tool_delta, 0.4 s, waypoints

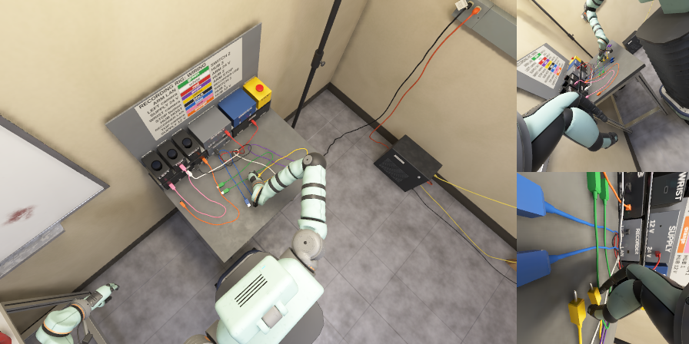R 74 1287 450, 43 78 45, -72 0 69, 13, tips 13 21 104, 13 57 105, 5 36 62. L -453 1068 -75, 0 100 0, -53 0 -85, 13, tips 13 -22 104, 13 -57 105, 5 -37 62. Base. Camera 1304, 5 94 34, 100 -6 0

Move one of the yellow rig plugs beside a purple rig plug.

R503500503500500500496t500504500i500496500m500500501 L500500500500500500499t500500500i500500500m500500500 B500500500
